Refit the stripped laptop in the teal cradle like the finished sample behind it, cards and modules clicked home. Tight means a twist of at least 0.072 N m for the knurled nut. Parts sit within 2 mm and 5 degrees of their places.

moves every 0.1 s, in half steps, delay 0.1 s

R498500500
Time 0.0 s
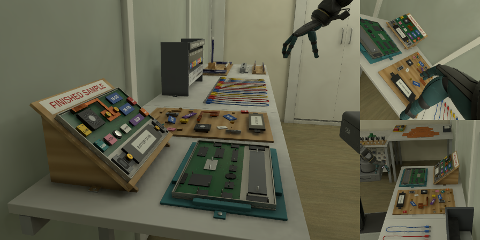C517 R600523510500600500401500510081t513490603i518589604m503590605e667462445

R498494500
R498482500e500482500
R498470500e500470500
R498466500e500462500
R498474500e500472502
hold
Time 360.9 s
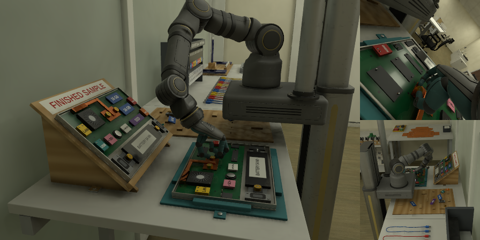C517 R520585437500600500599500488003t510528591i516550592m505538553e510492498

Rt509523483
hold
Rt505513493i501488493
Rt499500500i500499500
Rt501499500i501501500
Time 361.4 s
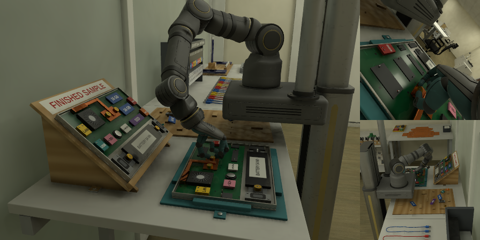C517 R520585437500600500600500491004t510528591i515550592m505538553e510492497

Rt501498500i501502500
Rt500498500i500503500
Rt500497500i500503500
Rt501492500i499508500m500499503
Rt502492501m500499506
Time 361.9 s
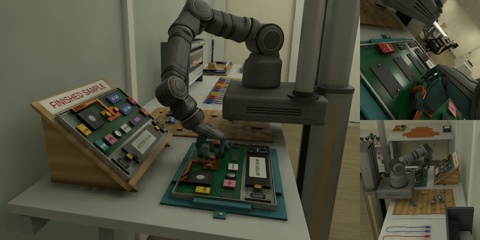C517 R520585437500600500600500491011t510523591i516556592m505537554e510493497

Rt503495500i499505500m500499506
Ri499502500m500500505
Rm500500504
hold
R500494502
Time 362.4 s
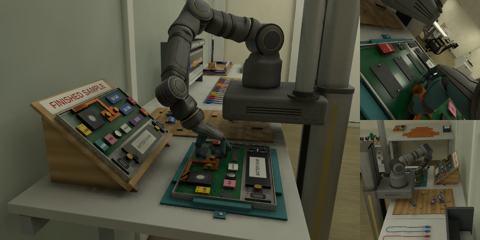C517 R520585437500600500600500491018t513518591i514561592m505536562e510493497

R500486502
R498474504
R495460511500502500500
R489452525500506498500
R477448547500512496500
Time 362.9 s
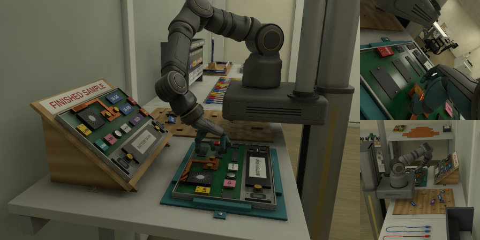C517 R519580438500600500600500490018t513518591i514561592m505536562e511489499

R462454573497522494500
R445466603497530490500
R432478630497540488500
R422486651496544486500
R417490662496548486500
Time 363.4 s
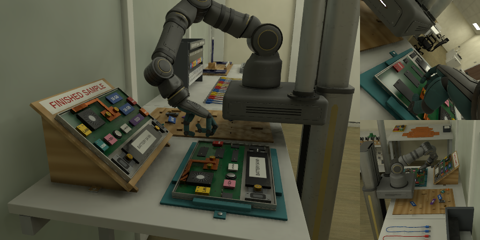C517 R509574457506600498596494471018t513518591i514561592m505536562e511483518

R416490668494550487500
R414492670494550487500
R414492672493552489500
R416492670493550489500
R418492668491550489500
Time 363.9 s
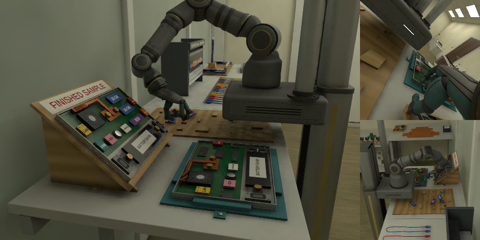C517 R493572488512599490580485442018t513518591i514561592m505536562e516482541

R424492655491544491500
R434494636493540493500
R447494606495530494500
R462496577496522496500
R477496549498514498500
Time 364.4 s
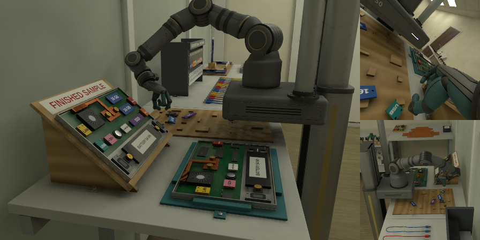C517 R481571512514597482562478425018t513518591i514561592m505536562e520487552

hold
R495500513
hold
hold
hold
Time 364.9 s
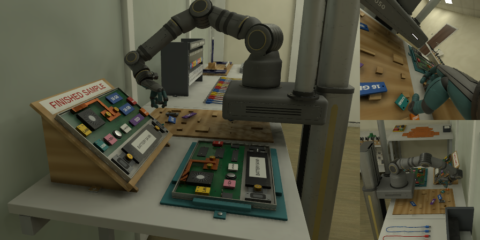C517 R480571516513597482560477423018t513518591i514561592m505536562e520488553

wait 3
R500500498
hold
hold
R500506500
R500514500
R500530502
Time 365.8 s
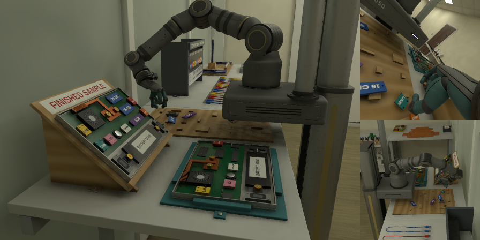C517 R480571516513597482560477423018t513518591i514561592m505536562e520489553

R500542502500500498500
R500552502
R500556502
R502554500
R502548498500502500500
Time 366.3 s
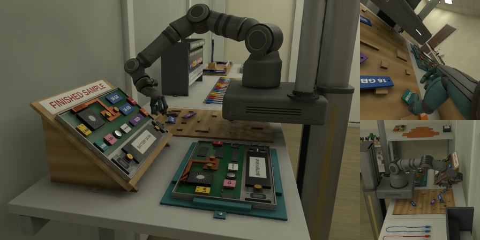C517 R480580516514597481559476423018t513518591i514561592m505536562e517495553

R502538498
R504530498
R502518498500500500500
hold
hold
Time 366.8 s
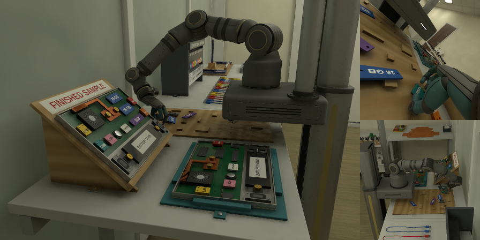C517 R480586515514597481559476423018t513518591i514561592m505536562e516499552

hold
Rt501503500i500497500
Rt501505500i500495500
Ri501495500
Ri500495500
Rt500502500i501495500
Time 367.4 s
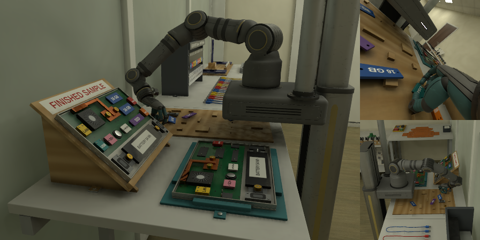C517 R480587515514597481559476423011t514522591i515556592m505536562e516499552

Rt499499499i500498499
Rt500503498i501495497m500500498
R500500502t500507497i501493496m500500497
Rt501509496
Rt501510496i502490496m500500497
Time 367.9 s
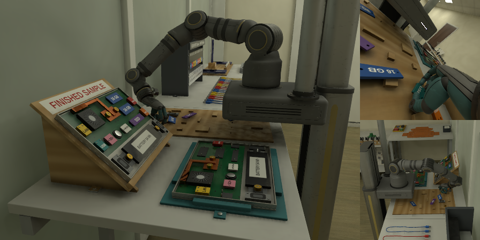C517 R480587515514597481559476423011t514522591i515554591m505536560e516499552

hold
Rm500500497
hold
hold
R500490500m500500498
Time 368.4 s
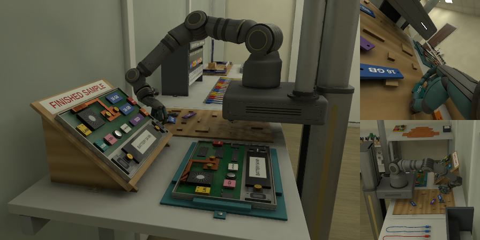C517 R480587515514597481559476423011t514522591i515554592m506536556e516499552

R500478500
R502456496
R507440487500502500500m500501498
R514428464502508502500
R523428439504514504500
